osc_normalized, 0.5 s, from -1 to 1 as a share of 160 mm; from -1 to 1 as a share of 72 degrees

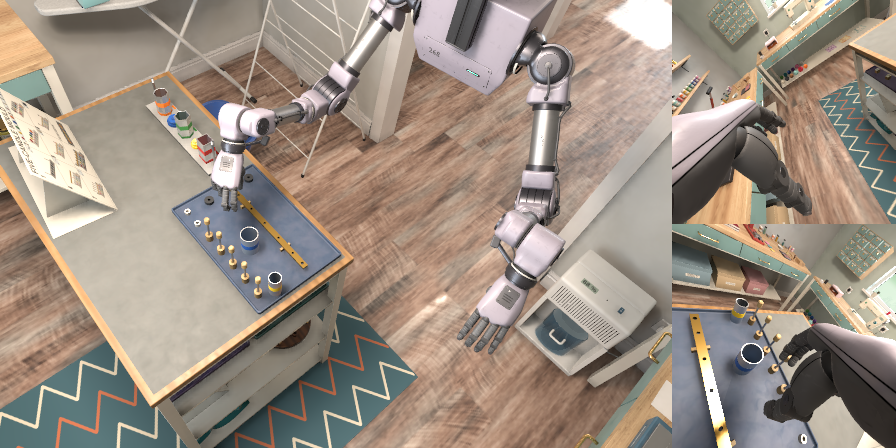R 644 -286 163, 0 1 -100, 88 48 0, 62, tips 15 8 124, 24 86 125, 5 85 125, -11 41 66, -27 38 59. L 592 425 293, 0 0 -100, -100 0 0, 96, tips 15 12 123, 26 -105 124, 5 -106 125, -16 -106 122, -40 -102 103. Base. Camera 1203 394 1292, -49 -30 -82, -62 78 9

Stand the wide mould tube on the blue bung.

[0.163, 0.431, -0.225, -0.001, 0.001, 0.084, -0.30, 0.000, 0.000, 0.000, 0.000, 0.000, 0.000, 0.000, 0.000, 0.000, 0.000, 0.000, 0.000, 0.000, 0.000, 0.000, 0.000, 0.000, 0.000, 0.000, 0.000, 0.000, -1.00, 0.000, 0.000, 0.000, 0.000, 0.000, 0.000, 0.000, 0.000, 0.000, 0.000, 0.000, 0.000, 0.000, 0.000, 0.000, 0.000, 0.000, 0.000]
